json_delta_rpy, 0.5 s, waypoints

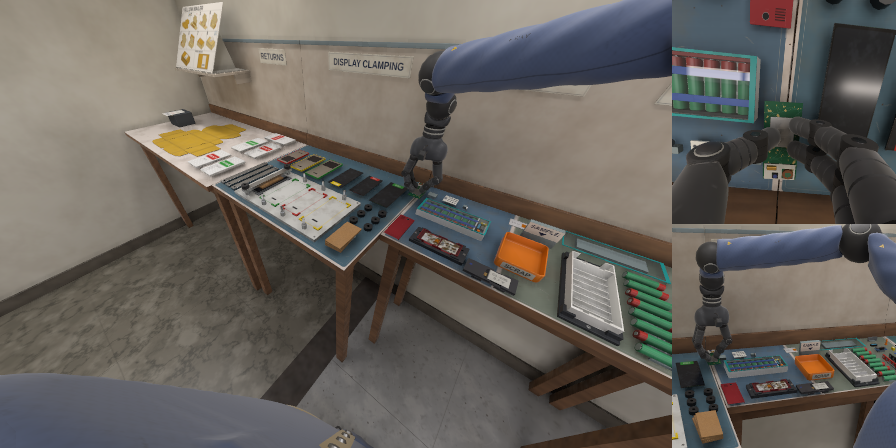R 869 165 52, -1 0 -100, 9 100 0, 8, tips 0 -16 176, 15 15 178, -15 15 178. Camera 129 44 471, 64 41 -65, 53 -85 0

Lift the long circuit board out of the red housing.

{"arm": {"position": {"x": 8.6, "y": 5.3, "z": -27.8}, "rotation": {"roll": 0.2, "pitch": -0.6, "yaw": -1.8}, "grip": 0.00, "thumb": {"thumb_x": 0.0, "thumb_y": 6.5, "thumb_z": -2.7}, "index": {"index_x": 0.0, "index_y": -5.3, "index_z": -1.8}, "middle": {"middle_x": 0.0, "middle_y": -5.3, "middle_z": -1.8}}}
